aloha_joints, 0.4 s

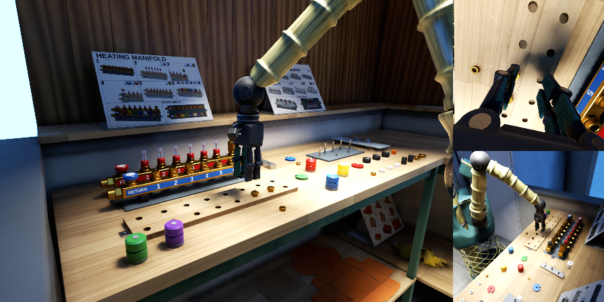R joints 169 17 -21 122 -17 -43 -50, 539 -471 964, 0 0 -100, 62 -79 0, 42. Torso joints 493. Base. Camera 555 281 1218, 6 -97 -25, -100 -6 0
[2.957, 0.293, -0.373, 2.122, -0.293, -0.755, -0.880, 0.38, 0.493, 0.000, 0.000, 0.000]

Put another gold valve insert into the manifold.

[2.948, 0.267, -0.391, 2.206, -0.269, -0.671, -0.896, 0.38, 0.494, 0.000, 0.000, -0.001]
